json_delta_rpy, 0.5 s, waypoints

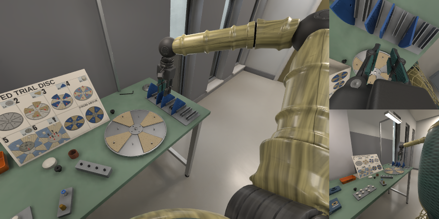R 714 -399 155, 9 4 -100, -94 -32 -10, 30. Base. Head -31 41. Camera 123 -45 612, 65 -39 -65, -52 -86 0

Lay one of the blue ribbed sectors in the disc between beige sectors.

{"arm": {"position": {"x": 42.3, "y": -39.7, "z": -11.0}, "rotation": {"roll": -2.3, "pitch": 4.7, "yaw": -6.2}}}
